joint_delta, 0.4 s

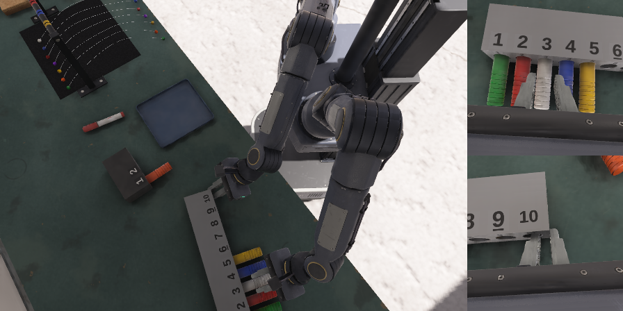R joints -73 82 -11 55 139 -43 78, 406 378 27, 61 18 -77, 29 -96 1, 13. L joints 50 16 -29 104 64 38 70, 289 629 61, 57 19 -80, 30 -95 -1, 26. Torso joints 483. Camera 360 611 987, -2 -34 -94, -100 3 1

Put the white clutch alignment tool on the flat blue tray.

R500498499504499505503497 L503513505494510499492500
